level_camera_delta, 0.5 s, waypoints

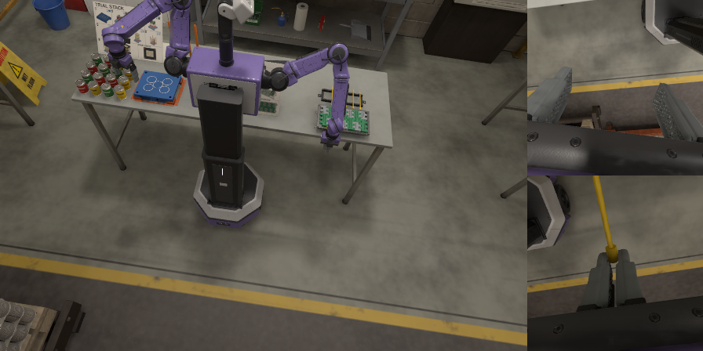R 447 1476 1045, 0 100 0, 99 0 -13, 10. L -571 1169 1208, 0 100 0, 91 0 -41, 94. Base. Camera 1525, 6 86 50, 100 -7 0

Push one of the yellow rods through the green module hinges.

R510500579500500500490 L500500500 B500500500
